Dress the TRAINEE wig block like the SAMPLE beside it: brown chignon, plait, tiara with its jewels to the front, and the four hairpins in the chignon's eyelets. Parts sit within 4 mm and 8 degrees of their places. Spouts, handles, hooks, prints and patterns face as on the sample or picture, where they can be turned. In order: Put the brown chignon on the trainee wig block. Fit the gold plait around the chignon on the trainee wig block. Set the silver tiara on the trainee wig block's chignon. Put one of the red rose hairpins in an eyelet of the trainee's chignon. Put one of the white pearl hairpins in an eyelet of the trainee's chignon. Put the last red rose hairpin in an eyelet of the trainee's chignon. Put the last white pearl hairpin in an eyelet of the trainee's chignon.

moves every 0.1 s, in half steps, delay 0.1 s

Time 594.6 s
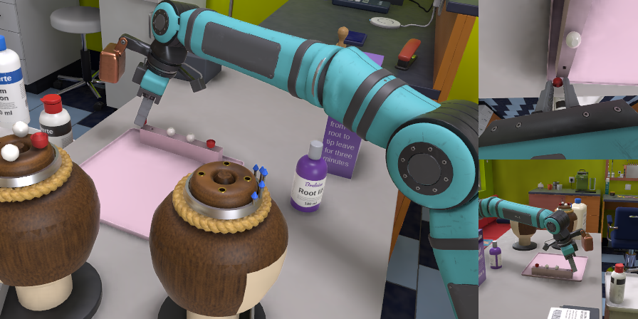C532 R456623475466594501496500400017

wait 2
R504476500
R504452500
R504414498
R505388489
R513382468
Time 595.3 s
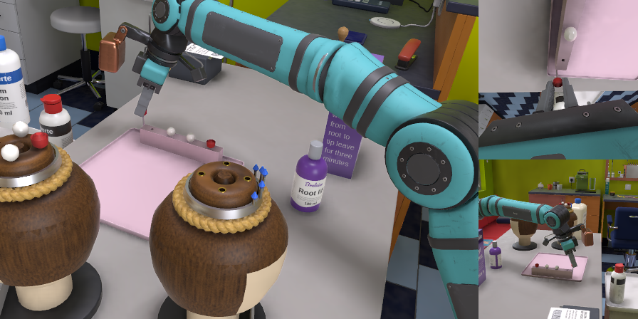C532 R457612475466594501496500400017

R524390443
R539410411
R549426388
R555438376
R559444369
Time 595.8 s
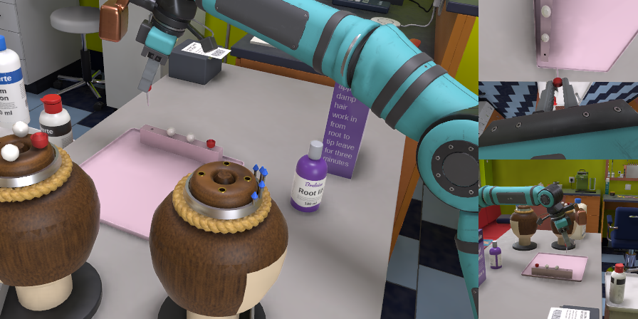C532 R464594458465594502496500400017

R558444367
R558444367
R558444367
R558446365
R558444367
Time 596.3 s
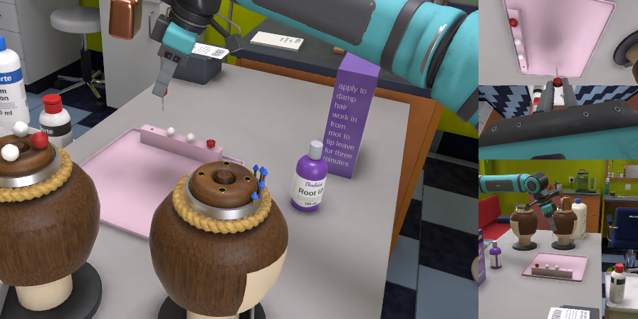C532 R475584432465594502496500400017

R558444365
R558444367
R558446367
R558444367
R556444367
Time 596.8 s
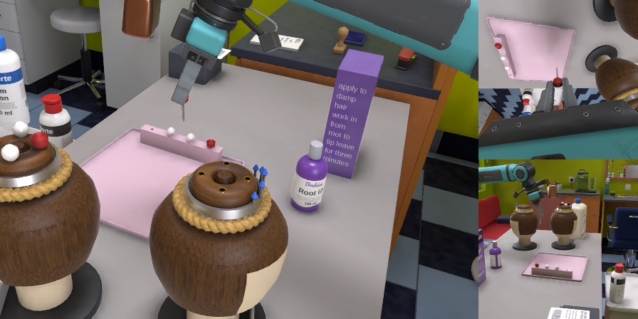C532 R486574407466594502496500400017

R556444367
R558444367
R558444367
R558444367
R558446367
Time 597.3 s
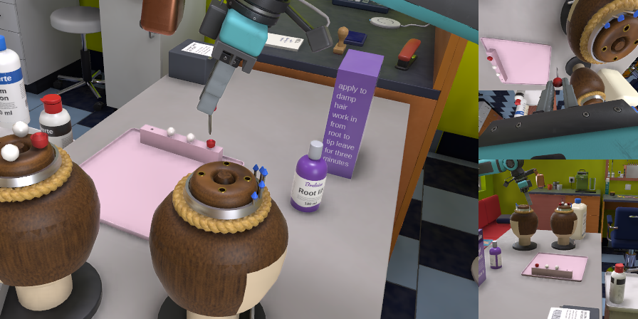C532 R498562378466594502496500400017

R557448369
R550458384
R542470405
R529494435
R518512462
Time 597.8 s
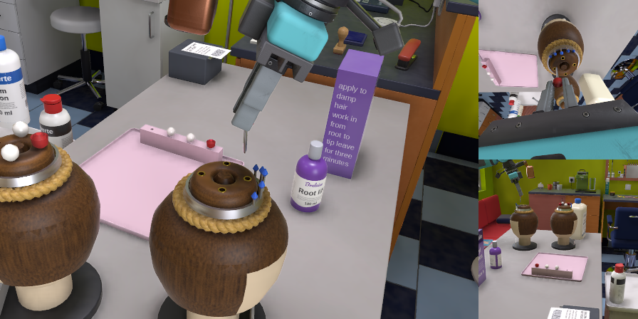C532 R508555356466594502496500400017

R510520481
R503516494
R502508498
hold
hold
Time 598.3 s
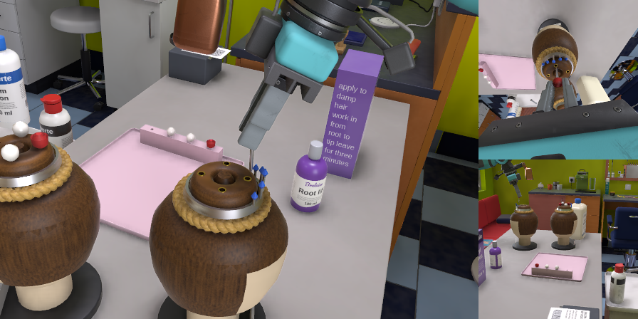C532 R508558354466594501496500400017

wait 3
R502498502
R502500502
hold
hold
R504498500
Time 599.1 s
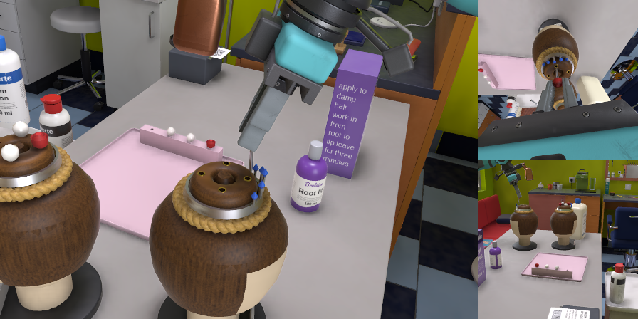C532 R508559354466594501496500400017

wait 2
R502500498505500506500
R502504498507500511500
R502510498507500511500
R504516498
R502524500502500504500
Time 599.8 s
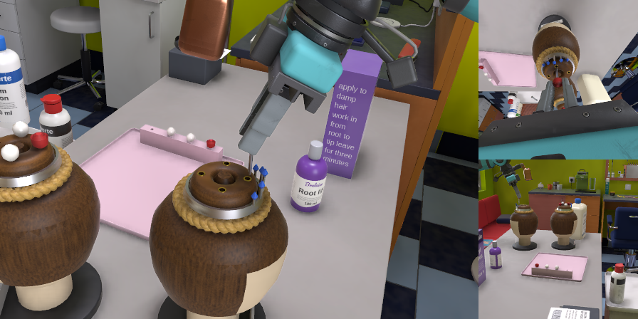C532 R509560354461592504496503400017

R500530500
R502532500
R504536500
R502534500
R502530500
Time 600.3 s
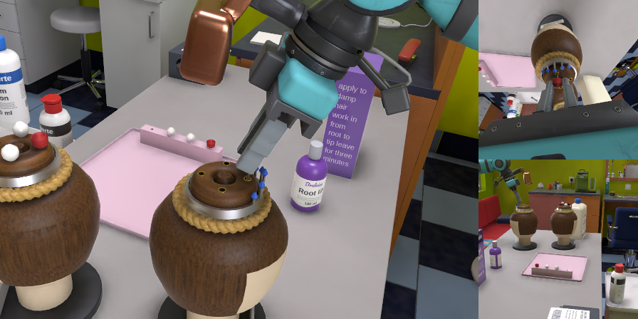C532 R508567354460592505496503400017

R502520500
hold
hold
hold
R502502498
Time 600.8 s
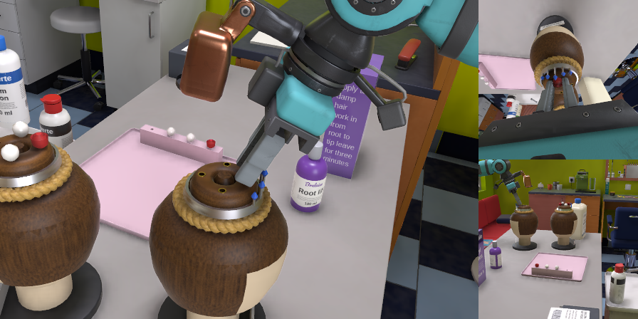C532 R508569354460592505496503400017

hold
hold
R502500500500500500510
R502498500500500500508
hold
hold
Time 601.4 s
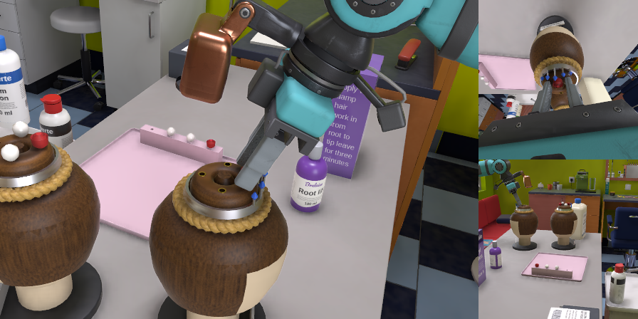C532 R508570354460592505496504400025

hold
hold
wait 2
R502476500
R502458502
R499444512
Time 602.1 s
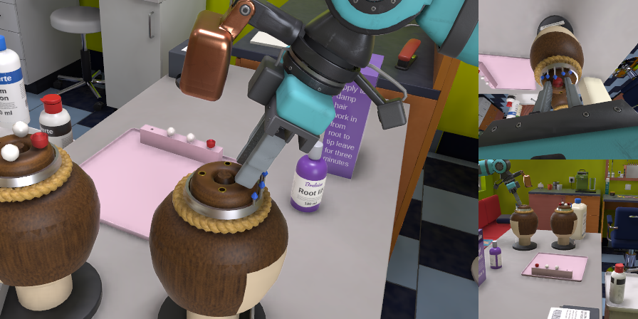C532 R508567354460592505496504400025

R495446531
R489462564
R482480596500500498507
R477508621498500498500
R474532633
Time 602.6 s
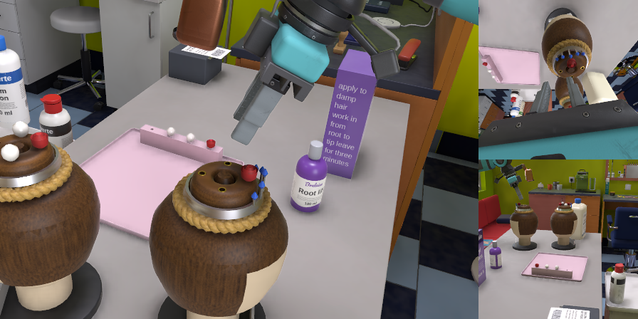C532 R506560367461592504496503400032

R474552635498500498500
R476562633
R475568629500500498500
R475570629
R475570629500500498500
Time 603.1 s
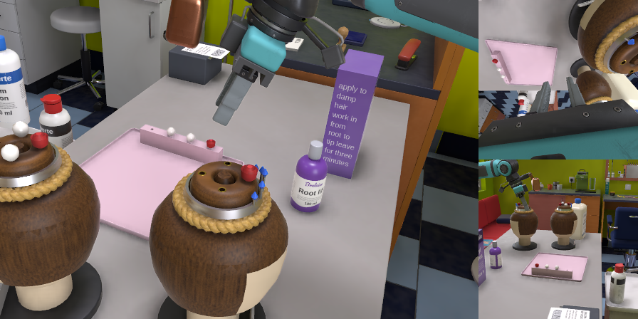C532 R500573394462592503496502400032

R477570629
R477570629500500498500
R475570629
R475570627500500498500
R475570627
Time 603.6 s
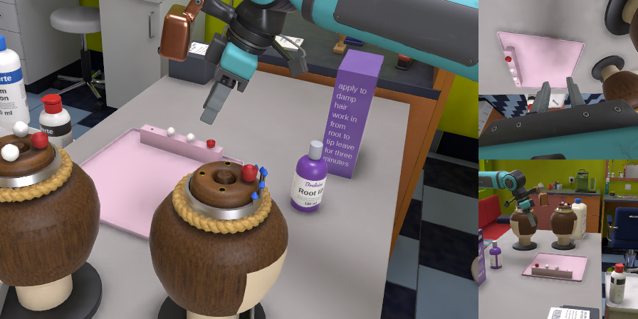C532 R494588421463593502497501400032

R475570627500500498500
R475570627500502498500
R475570627
R477570627500500498500
R480570615
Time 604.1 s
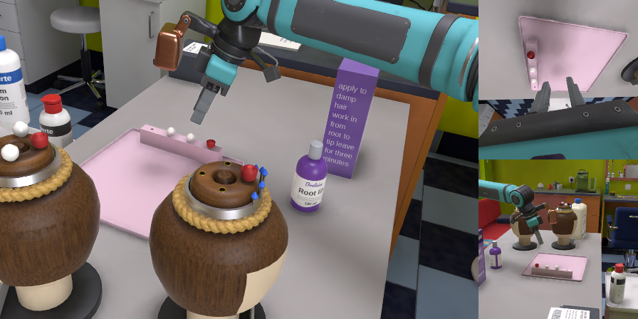C532 R488603447465594501496500400032

R482570598502500498500
R489562566
R494550535
R499534514
R502520502500500500500
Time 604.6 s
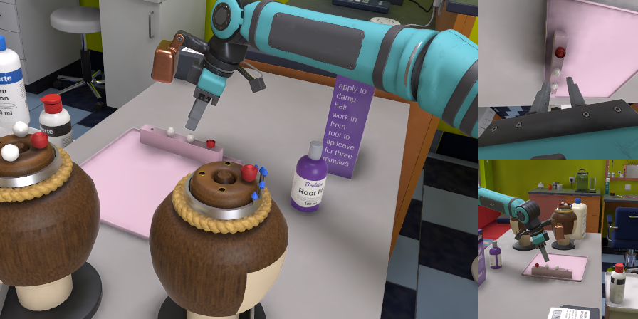C532 R485615461466594502496500400032

R502508500
hold
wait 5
R502496496
hold
hold
